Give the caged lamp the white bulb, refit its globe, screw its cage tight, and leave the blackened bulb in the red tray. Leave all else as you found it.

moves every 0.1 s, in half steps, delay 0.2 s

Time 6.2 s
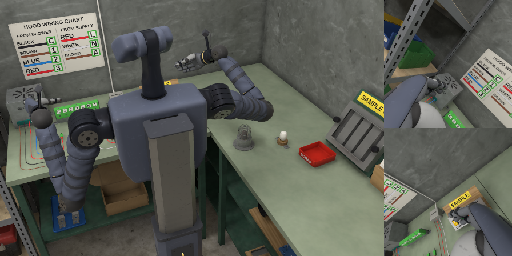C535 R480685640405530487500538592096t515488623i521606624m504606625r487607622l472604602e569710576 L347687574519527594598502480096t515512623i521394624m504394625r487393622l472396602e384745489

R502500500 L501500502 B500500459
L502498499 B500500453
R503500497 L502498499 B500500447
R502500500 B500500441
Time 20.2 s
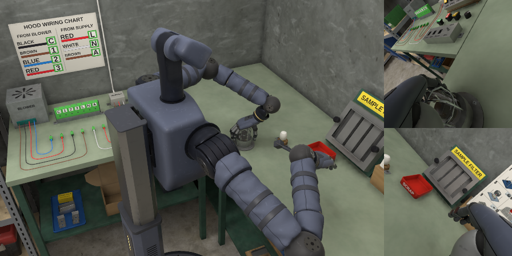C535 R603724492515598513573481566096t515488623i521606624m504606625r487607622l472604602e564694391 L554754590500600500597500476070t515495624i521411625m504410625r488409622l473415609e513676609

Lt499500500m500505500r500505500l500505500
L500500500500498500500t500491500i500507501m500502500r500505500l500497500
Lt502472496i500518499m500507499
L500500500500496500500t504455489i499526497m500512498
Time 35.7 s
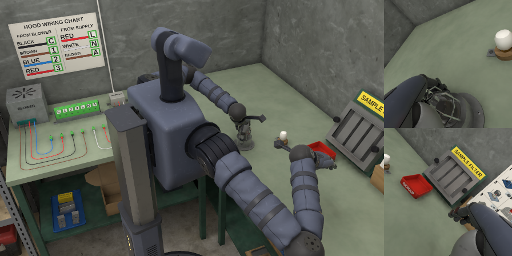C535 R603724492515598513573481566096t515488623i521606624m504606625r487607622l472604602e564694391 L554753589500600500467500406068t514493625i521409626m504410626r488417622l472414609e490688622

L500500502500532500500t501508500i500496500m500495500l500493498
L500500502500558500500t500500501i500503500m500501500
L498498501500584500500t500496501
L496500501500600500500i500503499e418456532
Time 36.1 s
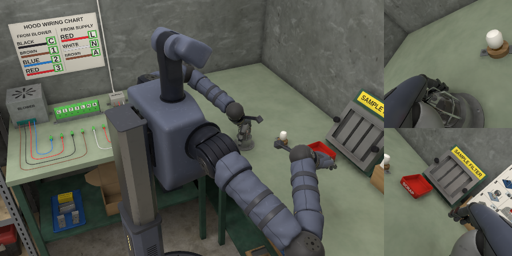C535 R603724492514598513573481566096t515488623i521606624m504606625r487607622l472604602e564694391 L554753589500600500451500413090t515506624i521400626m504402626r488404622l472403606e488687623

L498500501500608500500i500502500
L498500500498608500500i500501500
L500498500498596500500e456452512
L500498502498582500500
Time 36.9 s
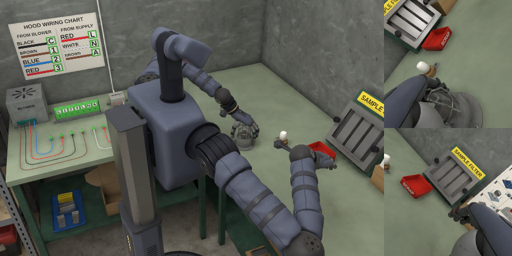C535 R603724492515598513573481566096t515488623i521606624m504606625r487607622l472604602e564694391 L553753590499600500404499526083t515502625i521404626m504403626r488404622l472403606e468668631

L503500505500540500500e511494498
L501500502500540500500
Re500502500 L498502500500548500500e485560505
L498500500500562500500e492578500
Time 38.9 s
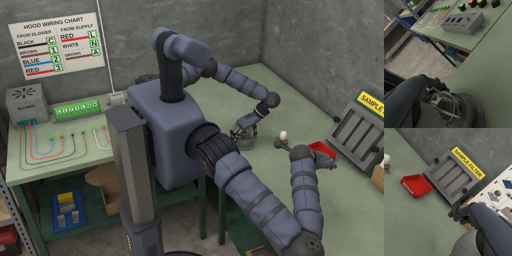C535 R603724492515598513573481566096t515488623i521606624m504606625r487607622l472604602e564694391 L554753590500600499600500501083t515502625i521404626m504403626r488404622l472403606e512675610

hold
Lt500501500l500498499
L500500500t500492500i500509500m500509500r500509500l500505502
L500500500500498500500t500490500i500511500m500511500r500511500l500507503
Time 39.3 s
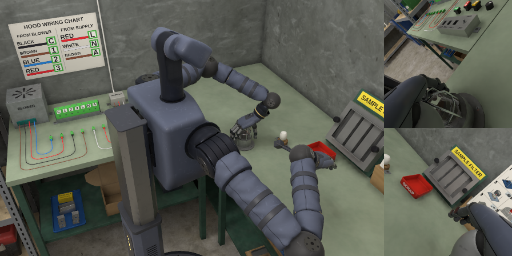C535 R603724492515598513573481566096t515488623i521606624m504606625r487607622l472604602e564694391 L554753590500600500600500499084t515502625i521404626m504403626r488404622l472403606e513674610

Lt500490500i500511500m500511500r500511500
L500500500500498500500t500491500i500498500m500512500r500511500l500511501
Lt500501500i500501500m500500499r500503500l500507501
L502500500500498500500t501484499i500510500m500504499l500504500
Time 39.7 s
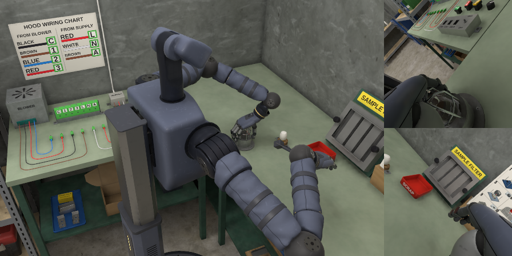C535 R603724492515598513573481566096t515488623i521606624m504606625r487607622l472604602e564694391 L554753590500600500600500500066t515494625i521413626m504414626r488416622l472410609e512675610

L502500500500496500500t502465494i500520498m500509498
L502500500500492500500t504452487i499526496m501515497
L500500500500482500500t504455488
L498500500500470500500t505453486i499530495m501519496r500504500l500504500
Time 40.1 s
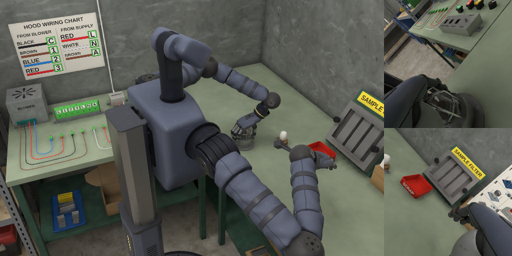C535 R603724492515598513573481566096t515488623i521606624m504606625r487607622l472604602e564694391 L554753590500600500600500502062t514490625i522413625m504413625r488418622l472416609e512675610

L498500500500450500500t505454486i499531495
L498500500500428500500e477508519
L498500501500410500500r500507499
L498500501500400500500
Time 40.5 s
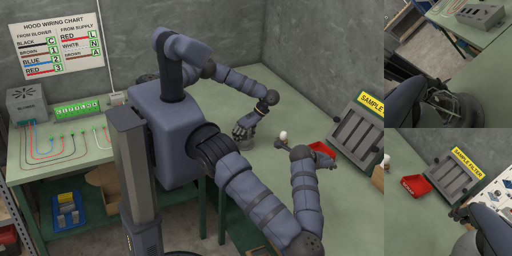C535 R603724492515598513573481566096t515488623i521606624m504606625r487607622l472604602e564694391 L554753590500600500595500531062t515490625i522413625m504414625r488420622l472420609e510677612

L498500501500398500500e435506542
L498500501500396500500t504453485r501501500
L498500501500396500500e414496543
L498500501500396498500
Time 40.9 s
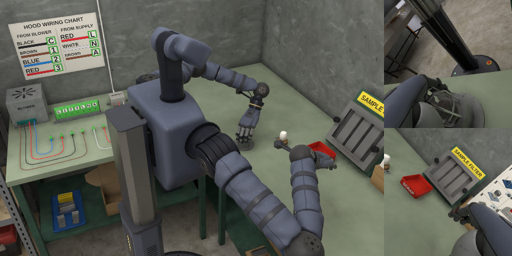C535 R603724492514598513573481566096t515488623i521606624m504606625r487607622l472604602e564694391 L554753590500600500550500587062t515490625i522413625m504414625r487423622l472420609e500678619

L498500501500396498500r500504499e412484535
L498500500500396498500
L498500500500402498500
L498500501500408498500r501502500e445464514
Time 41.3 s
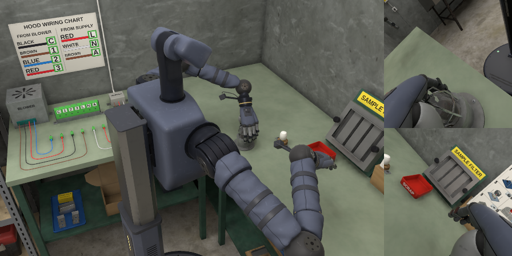C535 R603724492514598513573481566096t515488623i521606624m504606625r487607622l472604602e564694391 L554753590500600500475500597061t515490624i522413625m504414625r487422622l472420609e482677627

L498498500500422500500
Re500498500 L498498500500440500500e491452502
L498498500500450500500e496464501
L498496500500452500500t504453486r500504499e489490502
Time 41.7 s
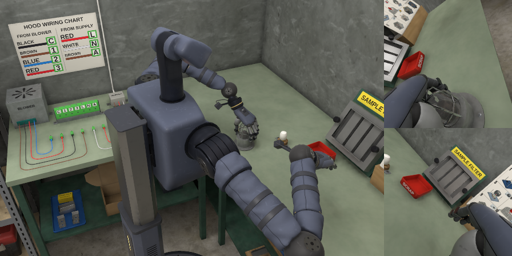C535 R603724492515598513573481566096t515488623i521606624m504606625r487607622l472604602e564694391 L554753590500600500423500563061t515490624i522413625m504414625r488422622l472420609e470670630

L498496500500452500500
L499494498500448500500
L499494498500442500500r501502500
L498492500500440500500
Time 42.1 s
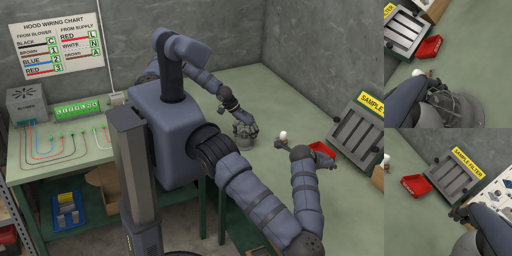C535 R603724492514598513573481566096t515488623i521606624m504606625r487607622l472604602e564694391 L553753590500600500406500533061t515490625i522413625m504414625r487423621l472420609e468667631

L499492498502428500500
L500492498502410500500r501504499e528538494
L500490498500398498500e557534487
L500494498500394500500
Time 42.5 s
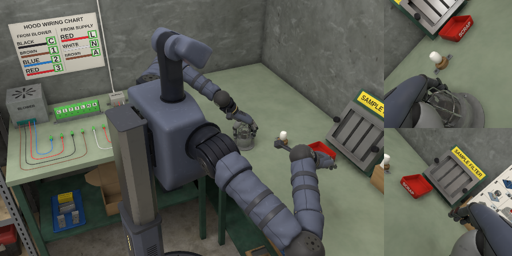C535 R603724492514598513573481566096t515488623i521606624m504606625r487607622l472604602e564694391 L553752590499600500401499484061t516490625i522413625m504414625r487422622l472420609e466675630

L500500498502400500500
L502500500501410502500t503453486m501518497r501502500
L500498500501426502500e566522472
L498496500501446502500
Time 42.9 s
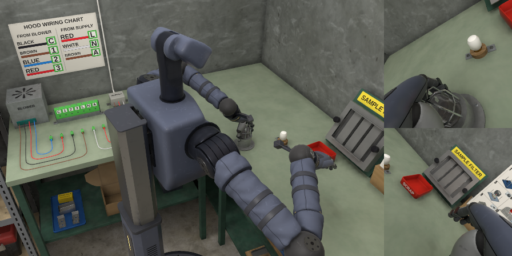C535 R603724492515598513573481566096t515488623i521606624m504606625r487607622l472604602e564694391 L554751589501600500438500422061t516490625i522413625m504414625r488423621l472420609e480683627

L498496500501468502500
hold
hold
hold
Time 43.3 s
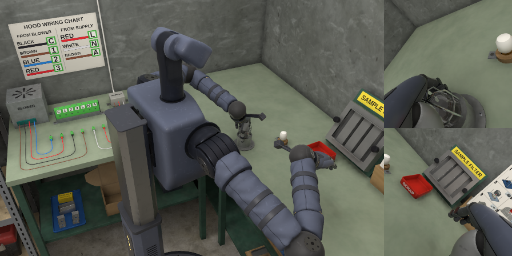C535 R603724492515598513573481566096t515488623i521606624m504606625r487607622l472604602e564694391 L554751589500600500468500405061t516490625i522413625m504414625r488422622l472420609e490687622

hold
Ri501500500r500489501l500498501
Ri502500500m501500500r500458494l502476507
Ri502500500m502500500r502437467l506446496
Rm502500500r503451448l507440468
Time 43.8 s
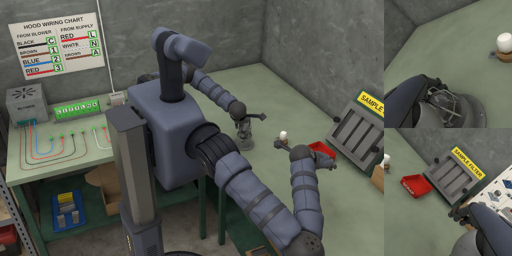C535 R603724492515598513573481566096t515488623i521606624m504606625r487604622l472604603e564694391 L554751589500600500468500405061t516490625i522413625m504414625r488422622l472420609e490687622

Rl505463455
Rl501490466
Rl500500486 L498498500500498500500
Rt500501500i500498501m500499500r500500495l500501494 Lt502453486i497531495r501504499
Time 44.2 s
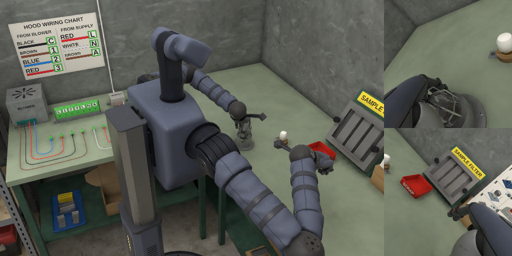C535 R603724492515598513573481566096t515488623i523606624m506606625r490540572l479538570e564694391 L554751589500600500468500405061t516490625i522413625m504414625r488422622l472420609e490687622

R492500515500496500500t500509501i500488501m500491500 L500480498500506500500
R483502539498490500500t500511501i500486501m500488500 L500452500500514500500
R468502566494480501500t500514501i501489500m500488500 L499420504500524500500
R456504590492472500500t500512500i501491500m500488500 L498398510500532500500
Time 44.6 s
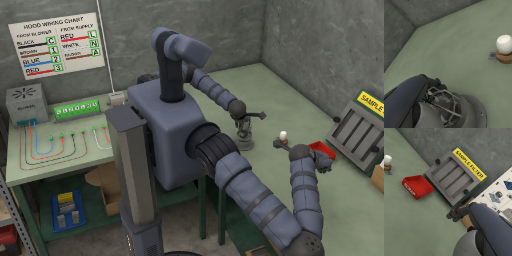C535 R602724494514598513572481567090t515493624i523597626m506601625r490540567l479539560e565695391 L554748589500600500465500406062t516490625i520413625m504414625r488423621l472420609e490686622

R446504606492468500500t500505500i500496500m500495500 L493416537500536500500e433440533
R442504614491466502500t500505500i500496500m500495500 L484460578500538500500
R444504616491464502500t500506500i500499500m500498500 L477498606498538500500
R443504618493464503500t501516499i500495500m500494499r500501498l500500498 L474520617498536500500
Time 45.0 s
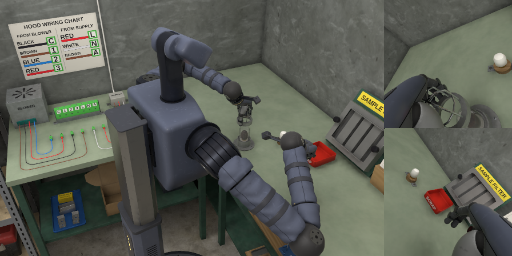C535 R592725513511599510556485581067t515505624i524587626m506589625r490540566l479539560e573710411 L553730595500600501444501417062t516490625i520413625m504414625r488423621l472420609e482676627

R442504616493464503500t500505500i500498500m500497500r500500499l500500499 L474530617500536500500
R445504612495464503500t500496500i500501500m500499500r500500501 L477532616500534500500t501453486i499530495e406494498
R445506610495466503500i500502500r500500501l500500501 L477532616500534500500e425492495
R445506612495466503500m500501500 L477532616500534498500e446494493
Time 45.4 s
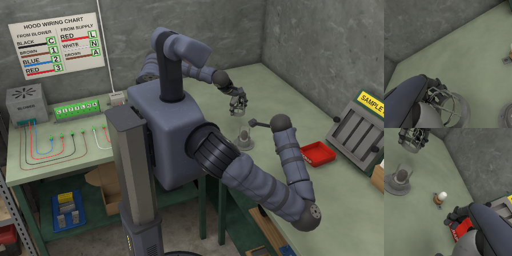C535 R579726538507600506532492594053t516516624i524583626m506584625r490540565l478539559e580717439 L547734619500600500424500435062t516490625i520413625m504414625r488423621l472420609e456673631

R444506614495464503500 L477538608500532498500e462496495
R444504614495464503500t500499500 L479548596500528498500
R447504613497466503500 L485558571502520500500
R447504613497466505500 L492564541502510500500
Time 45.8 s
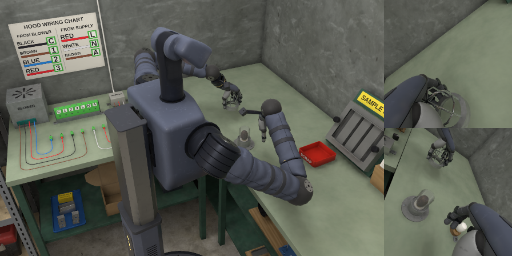C535 R567728563504600503507497600061t515509624i524585626m506585625r490540566l478539560e581716464 L543742642500600499411500455062t515490624i520413625m504414625r488422621l472420609e444672630

R452518598497468505500 L498560516500506500500
R461538577499476504500 L499550504
R478554550501486502500 L498538500
R491560520501494502500 L499528496
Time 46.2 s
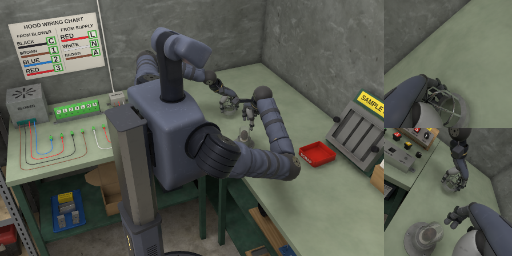C535 R556731585501600499482501598061t515509624i524585626m506585625r490540566l478539560e576711487 L541755651500600499407500463062t515490624i520413625m504414625r488422621l472420609e445675630

R500556502 L501516496
R503546497502500500500 L500506498
R502528499 L500500500
hold
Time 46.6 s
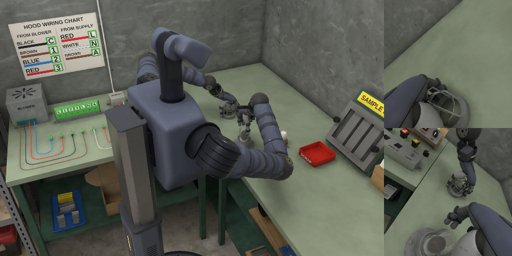C535 R554742590500600500477500597061t515509624i524585626m506585625r490540566l478539560e571714491 L541760650500600500407500463062t515490624i520413625m504414625r488422621l472420609e447677630

R500502500
hold
hold
hold
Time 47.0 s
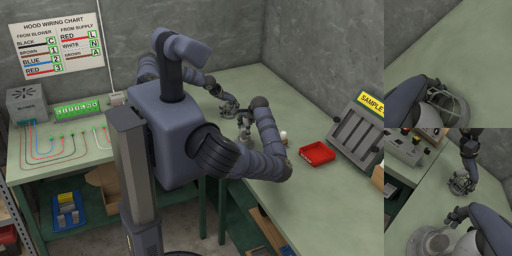C535 R554745590500600500477500597061t515509624i524585626m506585625r490540566l478539560e570716490 L541761650500600500407500463062t515490624i520413625m504414625r488422621l472420609e447677630

R500498500500502500500t500505500i500496500m500495500 Lt501466493i500522498m501513498
L500500500502502500500t500490499i500506500m500504500r500501500
R500500500500502500500t500505500i500496500m500495500 Lt500501500i500499500m500499500r500499500l500499500
Rt500504500i500495500m500495500 Lt500502500i499497500m500498500r500497500l500497500
Rt500504500i500495500m500495500 Lt500502500i499496500m500496500r500496500l500496500
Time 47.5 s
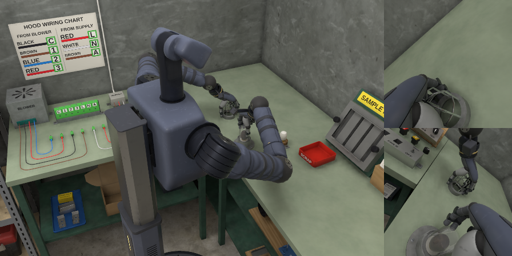C535 R554745590500600500478500598054t515513624i524582626m506581625r490540566l478539560e570716490 L541761650500600500407500463064t515492624i521413625m504414625r488422621l472420609e447677630

Rt500504500i500495500m500495500 Lt500503500i500496500m500495500r500494500l500495500
Rt500504500i500494500m500495500 Lt500513499i500489500m500488500r500485500l500487497
Rt500499500i500494500m501500500 L500494500m500488500r500484500l500486496
Rt500501500i500499500m500499500 L500470498t500508500i500494500m500493500r500488500
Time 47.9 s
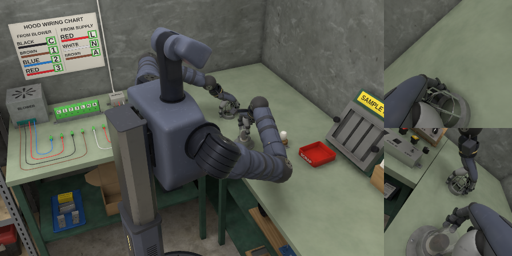C535 R554745590500600500479500598044t515516624i524576626m506575625r490540566l478539560e570716490 L541761650500600500407500463073t515495624i520407625m504408625r488416621l472414609e447677630

Rt500510499i499497499m500496499r500500499l501500499 L500438498i501501500m500501499
Rt501519497i499493498m500492498r500500497l501500497 L500406500t501499501i501503500m500503500
R500496498t502523495i499490498m500490497 L501388496498498500500
R500480498i499489498r500500497l501500497 L503388478495496497500t500499500
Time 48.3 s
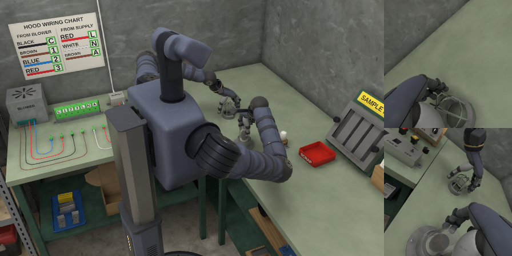C535 R554745590500600500479500598042t515517624i524574626m506574625r490540565l479539559e570716490 L541752650500600501407500463091t515506624i521401625m504401625r488401622l472401605e445675630

R500458498t502522495i499488498m500488497r500500497 L508404457489494493500e480476497
R503428495r500500497l501500498 L514444425480492487500e484482498
R508410483500502498500r500500497l500500498 L518484397473490483500
R525434446500514498500 L521506384469488482500
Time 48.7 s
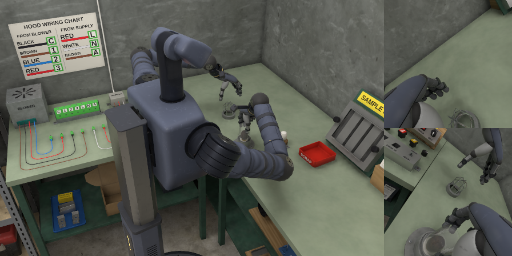C535 R554739589500600500479500598040t515519624i524574626m506574625r490540562l479539556e571714491 L543730644504600495408502460088t515505624i521402625m504402625r488401622l472401605e440670629

R544470410503528497500r500501497l500500498 L523510384469488484500
R555496388505534497500 L523512384469488484500
R556506384505534497500 L520510388471490485500
R554510385505536497500r499501498l500501499 L517510401472492487500
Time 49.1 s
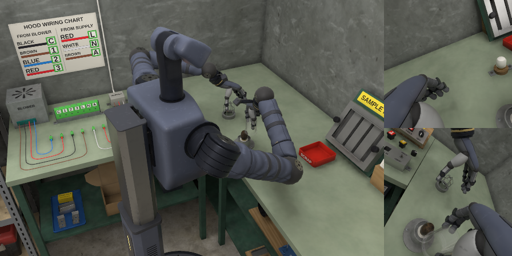C535 R561727576502600502492498600040t515518624i524573626m507574625r491540558l479539553e577712483 L548731619518595475413503452088t515505624i521402625m504402625r488401622l472401605e438670629

R551510387505536497500 L515510419476492488500
R553510387505534497500 L511508435480492491500
R556510386505534497500r500502499l500501499 L510504447485494494500
R556508384505536497500 L508504459489496495500
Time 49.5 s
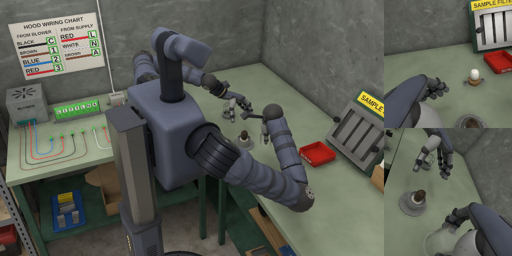C535 R572729552505600506518493598040t515518624i524573626m507574625r490541556l479540552e580718458 L552732599529587459416502446088t515505624i521402625m504402625r488401622l472401605e442674629

R554508385505536497500e481486372 L505504468491498496500
R551508387507534497500 L502502482
R553508389506534499500
R550508395506532499500
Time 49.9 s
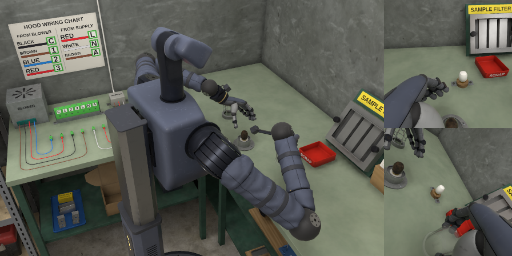C535 R585730528509599509543488590040t515518624i524573626m507574625r490543556l478541551e577718431 L554733590532582453418500443088t515505624i521402625m504402625r488401622l472401605e444677629

R548506402506530499500
R541506415504526499500
R533504430504522499500
R525504446504518499500
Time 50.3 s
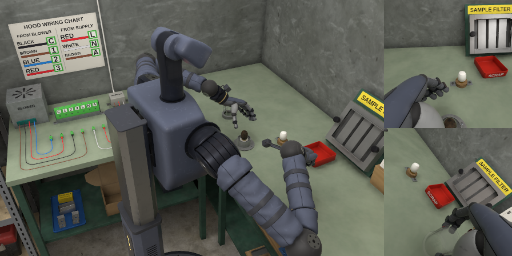C535 R595732506512599512562483576040t515518624i524573626m507574625r490543556l478541551e569709405 L554733590532582453418500443088t515505624i521402625m504402625r488401622l472401605e445677629

R520504458502514499500
R516502467502510500500
R515502473502508500500
R508502483
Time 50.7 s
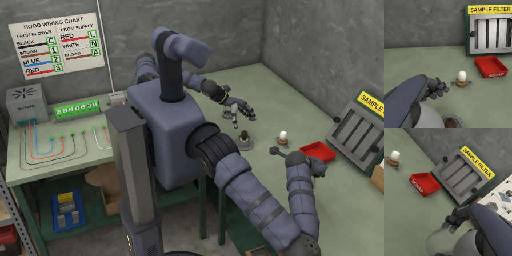C535 R601733495514598513571481568040t515518624i524573626m507574625r490543556l478541551e564699393 L554733590532582453418500443088t515505624i521402625m504402625r488401622l472401605e445677629

hold
hold
hold
Li500499500
Lt500502500i500497500m501498500r500508500l501501501
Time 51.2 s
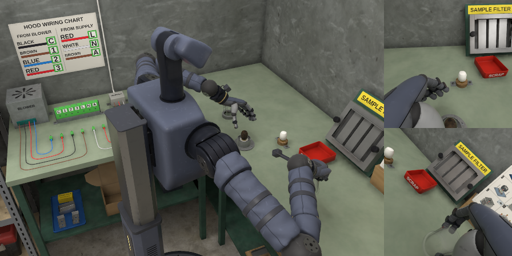C535 R602733492514598513573481566040t515518624i524573626m507574625r490543556l478541551e562695390 L554733590532582453418500443088t515505624i521402625m504402625r488401622l472401605e445677629

Lt500504500i501495500m501496500r500534493l502520505
Lt500506499i502494499m502494500r501553470l506549494
Lt500505499i502496499m502494500r502546454l507556468
Lr502522455l504534453
Lr500505475l501510465
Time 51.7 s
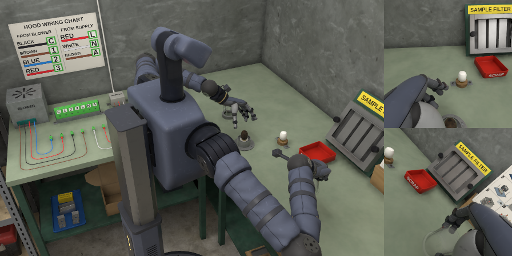C535 R602733492514598513573481566040t515518624i524573626m507574625r490543556l478541551e562695390 L554733590532582453418500443096t515508624i522397625m505399626r488426618l473415610e445677629

Lr501500491l500499483
Ll501500497
L500512500t500487502i500509501m500508500r501499499l500499497
L500534502t500484502i500512501m500511500
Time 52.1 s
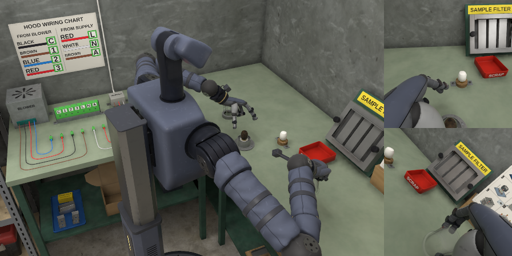C535 R602733492514598513573481566040t515518624i524573626m507574625r490543556l478541551e562695390 L554733590532582453418500443096t515512623i523396625m506394626r490460567l478462563e445677629

L500548502t500486501i500511500m500511500r500500499
L500552500t500491499i500509499m500511499e513516499
L500546500t500491500i500510500m500512500
Rt503522495i498488497l500501500 L500538500t500488500i500511500m500512500
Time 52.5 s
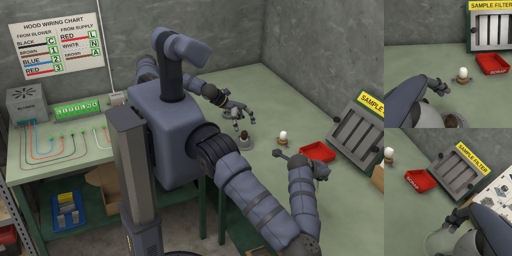C535 R602733492514598513573481566040t515518624i524573626m507574625r490543556l478541551e562695390 L554739590532582453417500443076t515497625i523408626m506405626r490460566l478461560e445680629

L498530500t500488500i500512500m500512500
L498524500t500499500i501500500m500501500
L500516502t501493498i500504499m500504499r500500498l501500499
L500508502t500501500i500501500m500502500r499500500l501500500
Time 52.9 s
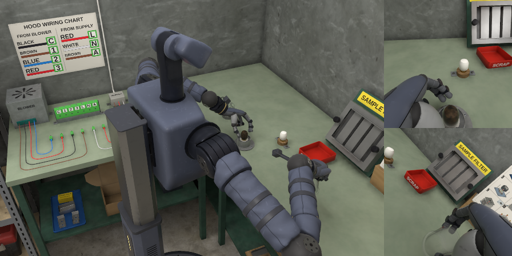C535 R602733492514598513573481566040t516518624i524573625m507574625r490543556l478542551e562695390 L554747590532582453418500443053t515486625i523419626m506418625r490460566l478461560e447683629

Lt500493499i500506499m500505499r500500499l500500499
Lt500500501i500502500m500502500r500500501l500500501
Lt500495500i500502500m500502500l500501500
Lt500499501i500502501m500502501l500500501
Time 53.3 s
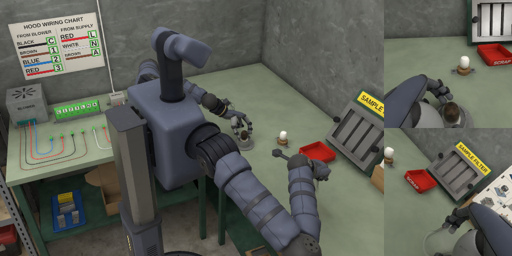C535 R602733492514598513573481566040t517518624i524573625m507573625r490543556l478542551e562695390 L553750590532582453418500443043t515481624i524424625m506423625r490460565l479461559e447684629

Lt500496500i500504501m500504501
L500500500500502498500t500496500i500505500m500504500
Lt500495500i500506500m500505500
Rt500522495 Lt500498500i500506500m500505500
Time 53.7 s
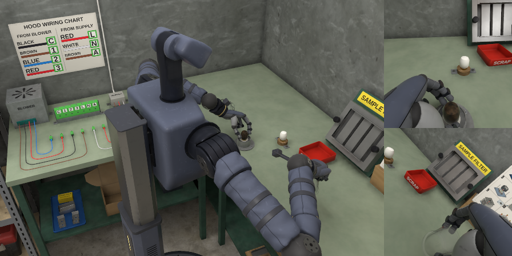C535 R602733492514598513573481566040t517518624i524573625m507573625r490543556l478542551e562695390 L553750590532582453418500443036t515478625i524427626m506426625r490460566l478461560e447684629

Lt500501500i500506500m500505500
Li500501500m500505500
Lt500492499i500505499m500503499l501500499
Lt501478494i499511497m500507497r500500498l501500498
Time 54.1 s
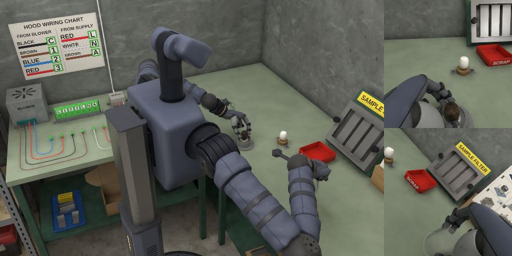C535 R602733492514598513573481566040t516518624i524573625m507573625r490543556l478542551e562695390 L553750590533582453417501444029t515476625i524433626m506432626r490460566l478461560e447684629

Lt503466488i498517495m499513494r500500497l501500497
Lt504464485i497519493m499516493r500500497
Lt504464485i497520493m499517493r500500497l501500497
Lr500500497
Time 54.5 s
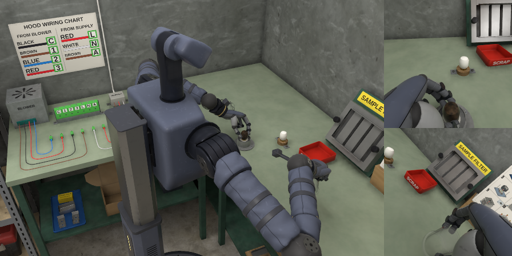C535 R602733492514598513573481566040t516518624i524573625m507573625r490543556l478542551e562695390 L553750590533582453417501444025t515474624i525434626m506433625r490460564l479461558e447684629

L500498500r500500497l500500498
L500494500r500500497l500500498
L500490500
L500486500r500499497l500499498
